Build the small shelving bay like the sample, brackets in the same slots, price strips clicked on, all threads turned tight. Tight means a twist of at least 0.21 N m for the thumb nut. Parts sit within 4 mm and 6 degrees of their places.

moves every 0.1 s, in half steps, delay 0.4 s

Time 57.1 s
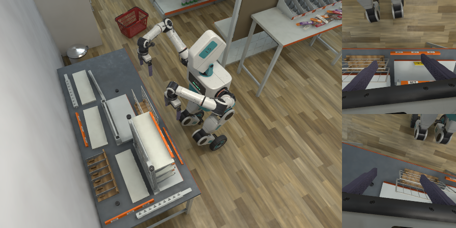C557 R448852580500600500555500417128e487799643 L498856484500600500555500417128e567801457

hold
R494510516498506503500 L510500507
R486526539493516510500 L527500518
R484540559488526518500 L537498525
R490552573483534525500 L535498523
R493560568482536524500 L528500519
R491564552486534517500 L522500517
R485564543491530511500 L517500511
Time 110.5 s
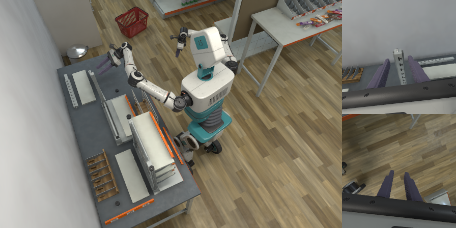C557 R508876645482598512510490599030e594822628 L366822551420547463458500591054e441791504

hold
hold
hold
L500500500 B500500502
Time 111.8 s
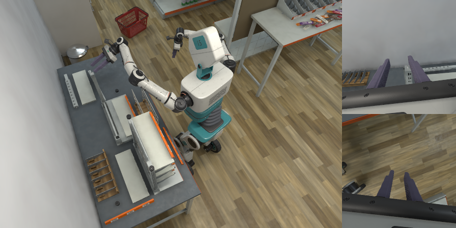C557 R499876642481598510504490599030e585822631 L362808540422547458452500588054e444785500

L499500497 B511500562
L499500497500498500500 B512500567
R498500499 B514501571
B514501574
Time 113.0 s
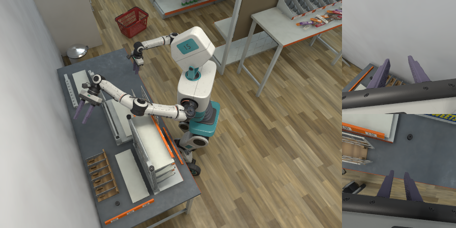C557 R419876592479598498448490585030e497822631 L362808431459547422411500546054e453785443

B515501579
B514501577
B514501574
B513501571
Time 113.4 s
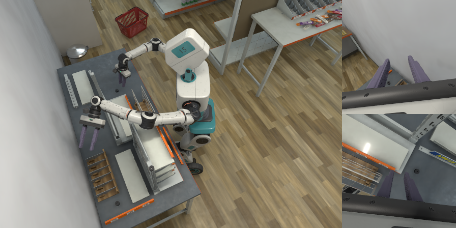C557 R398876562480598494431490571030e462822615 L379808393478547415403500525054e466785422

B512500567
B512500562
B511501557
L499500502 B510501552
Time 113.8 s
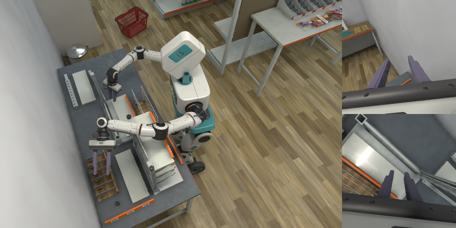C557 R383876521482598488414490550030e434822592 L410808352501547412400500498054e484785406

L499500502 B509500547
R501500503 B507500541
B506500534
L500500500 B505500527
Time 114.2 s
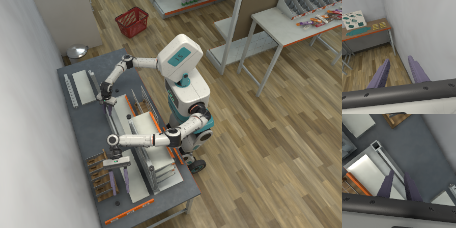C557 R379876490485598485406490533030e415822569 L438808330518547414402500479054e500785396

B504500521
R499500502 L497500501 B503500514
R498500503 L496498502500502500500 B501500507
hold
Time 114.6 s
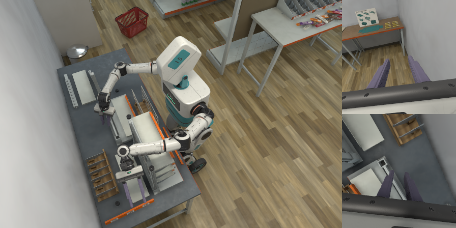C557 R380876469487598483403490520030e406822553 L459808318529547417406500467054e512785392

L501498503500500500500
hold
hold
R487518477496512502500
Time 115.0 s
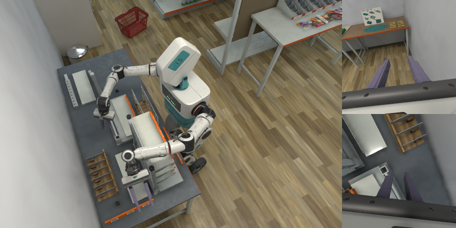C557 R381876462487598483402490516030e403822547 L467808314533547418407500462054e516785391

R470536451493526507500
R461546436488540511500
R453548430481550514497
R450546428478554514500
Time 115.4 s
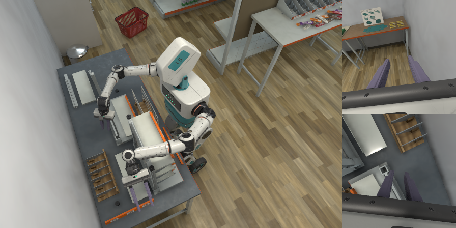C557 R381876462487598483402490516030e403822547 L467808315533547418407500463054e516785391

R446544425476554515500
R445542424472552517500
R447542428472550517500
R455538438471546514500
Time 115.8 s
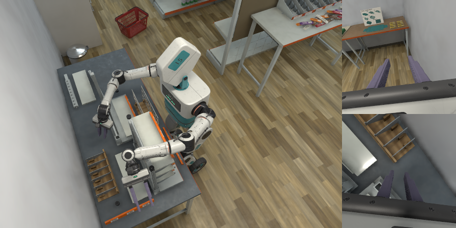C557 R374884452478595480409487539030e404827537 L467808315533547418407500463054e516785391

R464534449472538513500
R476530467479528510500
R489526481486520507500
R496516492492510504500
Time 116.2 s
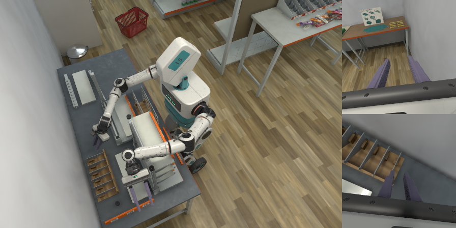C557 R361895434457587476437490577027e409833523 L467808315533547418407500463054e516785391

R498504499496502502500
R500500500
hold
R500504500
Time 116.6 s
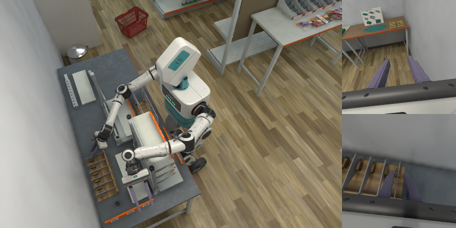C557 R356901426445580474456499590027e414839515 L467808315533547418407500463054e516785391

R497524501
R494546501500502500500
R497556501
R500552500
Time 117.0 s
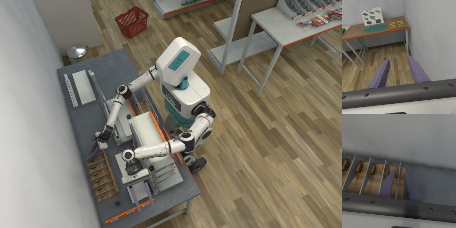C557 R356902426444579473457500590027e414839515 L467808315533547418407500463054e516785391

R499540502
R500528500
R500516500
hold
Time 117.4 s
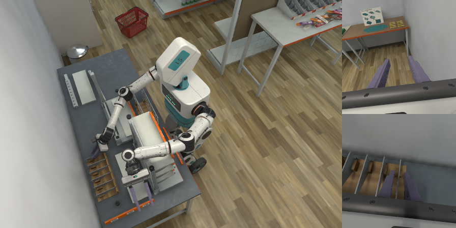C557 R355910426444579474458500591027e416843513 L467808315533547418407500463054e516785391

hold
R500500500500500500473
hold
hold
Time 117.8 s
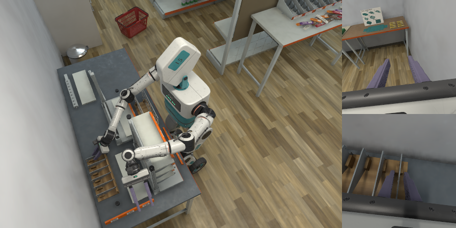C557 R355917426444579474458500591027e418846512 L467808315533547418407500463054e516785391

hold
hold
hold
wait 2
R501482498
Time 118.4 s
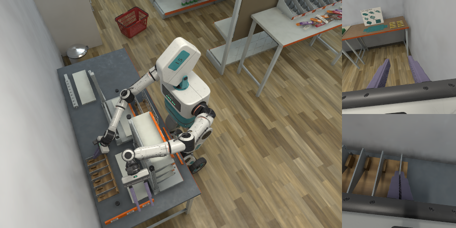C557 R355917426444579474458500591002e418846512 L467808315533547418407500463054e516785391

R501464498
R500454500500498500500
R500456500500494500500
R501460498500488500500
R499464497500486500500
R501468498500488500500
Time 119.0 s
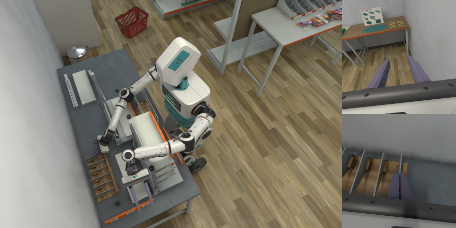C557 R355915426444579474458500591002e417844513 L467808315533547418407500463054e516785391

R501472498500492500500
R500482500500496500500
hold
hold
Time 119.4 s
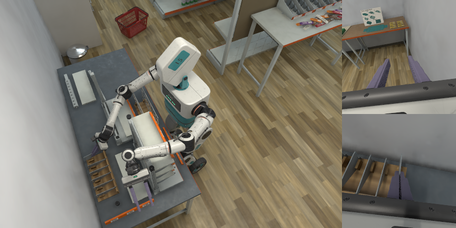C557 R355905426446579470451500587002e414841517 L467808315533547418407500463054e516785391

hold
B499500496
B497500484
R500500500 B494500467
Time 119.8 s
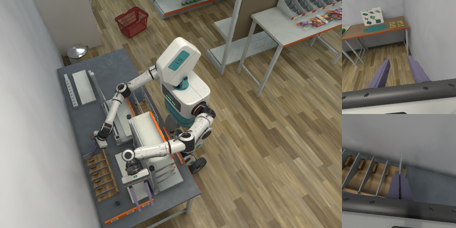C557 R355901425447579468448500585002e412839519 L467808315533547418407500463054e516785391

R498500503 L495498504 B491500452
B489501441
R499500504 B488501435
L500500500 B488501434
B489501439
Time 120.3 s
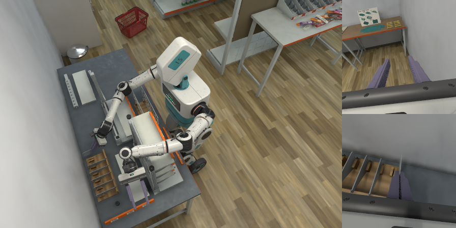C557 R353901434446579471452500588002e414839525 L458808318529547417405500467054e512785392

B491500448
B494500461
R499500497 B496500477
R501500496 L502502497
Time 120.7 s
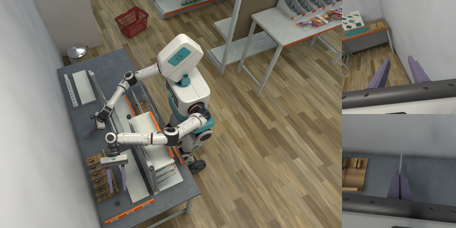C557 R346901472441579481470500595002e424839549 L427808338512547413401500486054e493785400

R502498494 L506502494
hold
hold
L499498502
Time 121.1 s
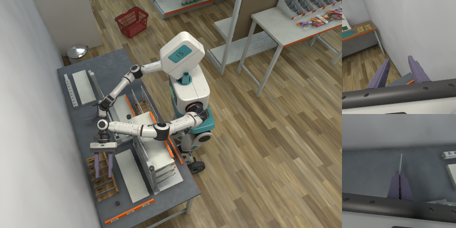C557 R345901496439579488481500598002e432839563 L410808353502547412400500498054e483785407

hold
hold
R518492527500498500500
R535484555
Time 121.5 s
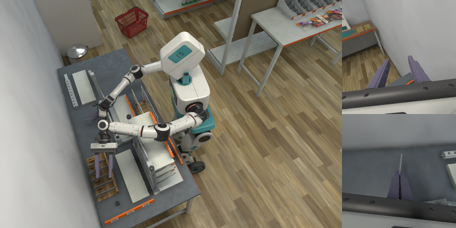C557 R346901496439579489482500598002e432839563 L410808352501547412400500498054e484785406

R549482574502496501500
R560482576503494499500
R567482576503492499500
R571482574501492498500
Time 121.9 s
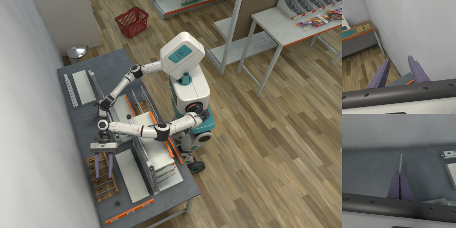C557 R347900498439579488481500598002e432839566 L410808352501547412400500498054e484785406

R572486575501490498500
R571490577503488499500
R565490580500488500500
R557490584500488500500
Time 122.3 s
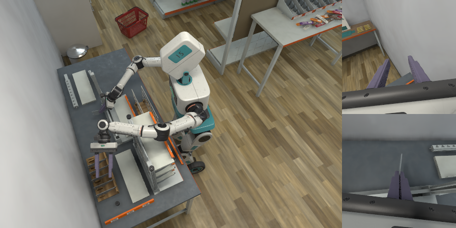C557 R359896514439578487477499597002e435838590 L410808353501547412400500498054e484785406

R545488591499488497500e568466589
R530486592499488497500e572460582
R509482583499490497500
R492482569498492499500
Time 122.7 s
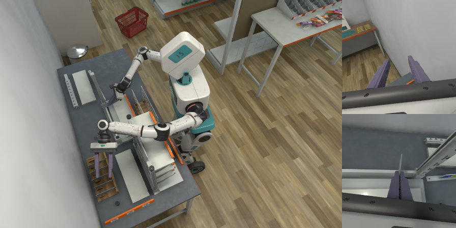C557 R375893530440578482469498595002e445836611 L410808353501547412400500498054e484785406

R480486547498494499500
R476490525
R472494505
R476498493
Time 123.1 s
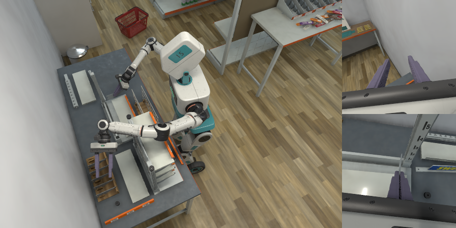C557 R381890549443579476461499592002e460829628 L410808353501547412400500498054e484785406

R486500493
hold
hold
hold
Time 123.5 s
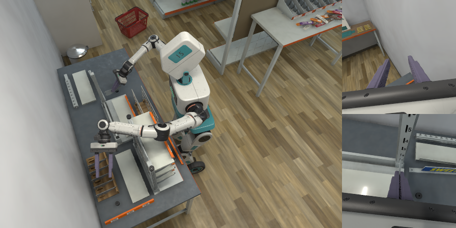C557 R376888556444579474458500591002e462827630 L410808353501547412400500498054e484785406

hold
R496500499500498500500
R492500497
R489500495
R489502495
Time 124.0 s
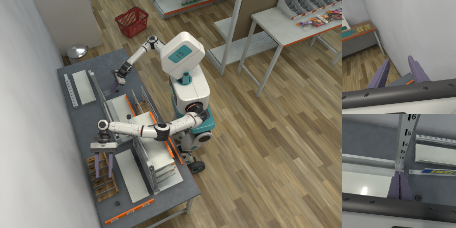C557 R374888555444579474458500591002e461827629 L410808353501547412400500498054e484785406

R491500496
R491500496
R492500494
R493500496
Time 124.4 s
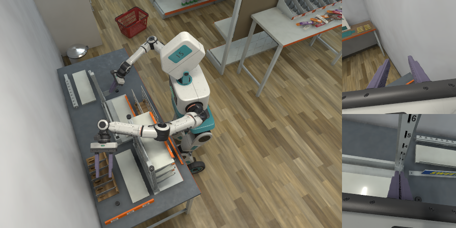C557 R373888554444579474458500591002e460828629 L410808353501547412400500498054e484785406

R495502497
R498506499
R502510501
R501512503
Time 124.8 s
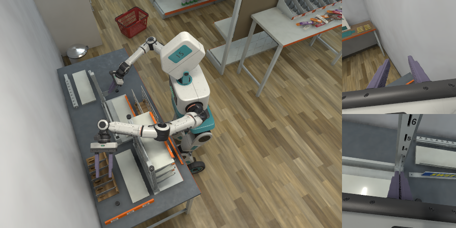C557 R371888553444579474458500591002e458828627 L410808353501547412400500498054e484785406

hold
R502504501
hold
hold
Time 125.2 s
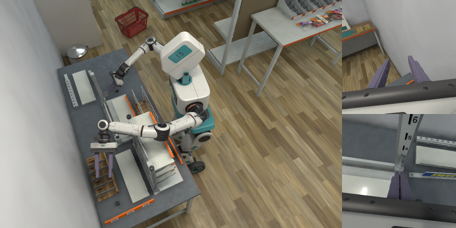C557 R370890553444579474458500591002e458829627 L410808353501547412400500498054e484785406

R500504500501500498516
hold
hold
hold
hold
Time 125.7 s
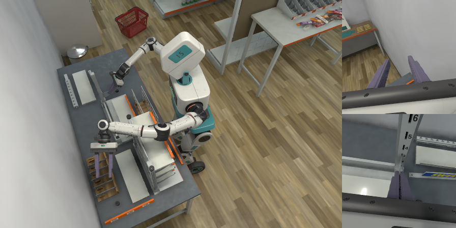C557 R370890553443578473458500591002e458829627 L410808353501547412400500498054e484785406

hold
hold
R502496501
R514478507
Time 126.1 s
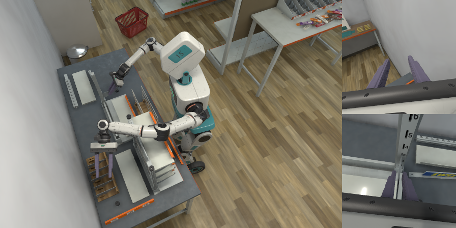C557 R370891553444579474458500591018e458829627 L410808353501547412400500498054e484785406

R527456513
R532444517
R535440519
R534426521
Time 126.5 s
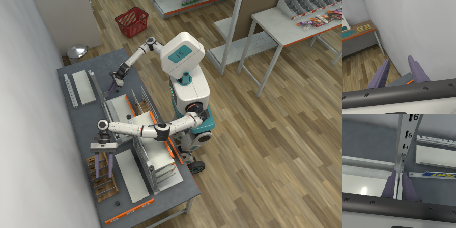C557 R371890553444579474458500591018e458829627 L410808353501547412400500498054e484785406

R535416523
R532418524
R529428522
R522446515
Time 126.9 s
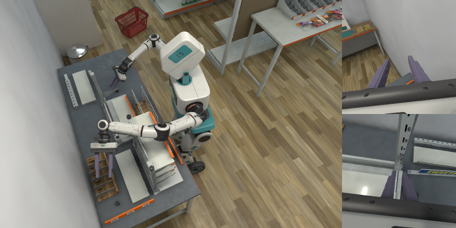C557 R378877557444578474458500591018e464825632 L410808353501547412400500498054e484785406

R515462510
R508482506
R502494501
hold
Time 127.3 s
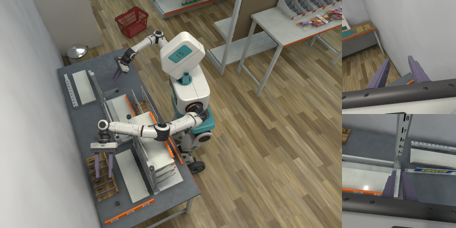C557 R385860562444578474458500591018e471820636 L410808353501547412400500498054e484785406

hold
B500500501
B500500506
B500500517
